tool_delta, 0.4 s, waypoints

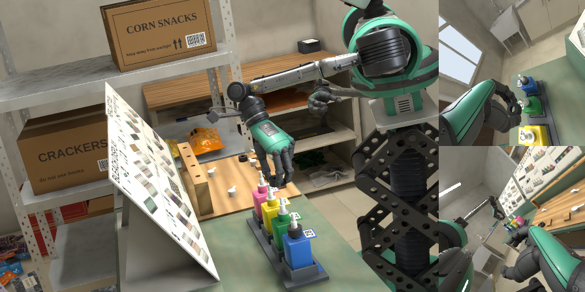R 287 524 1657, 45 1 -89, -89 1 -45, 51, tips 15 14 124, 24 80 126, 6 80 125, -10 40 66, -21 39 60. L 44 511 1110, 0 100 1, -57 -1 82, 26, tips 16 -24 125, 23 -65 125, 6 -65 126, -10 -43 56, -22 -42 51. Base. Camera 707, -6 34 94, 99 17 0

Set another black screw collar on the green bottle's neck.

R500500500500500500499t500500500i500500500m499499500r500500500l500500500 L516470512500501475485t500488497i500504499m500508497r500500500l500500500 B500500500
